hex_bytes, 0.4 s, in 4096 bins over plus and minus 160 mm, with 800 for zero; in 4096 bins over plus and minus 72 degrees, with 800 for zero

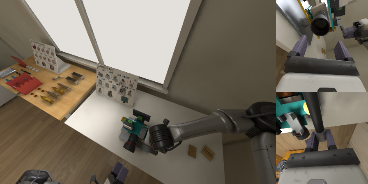R 80 529 67, 0 100 0, 92 0 -39, 26. L -88 637 -29, 48 4 88, 45 -87 -21, 82. Base. Camera 777, 0 80 60, 100 0 0

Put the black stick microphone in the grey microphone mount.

7094BB76681080B833FFF800800800800800800211800800800
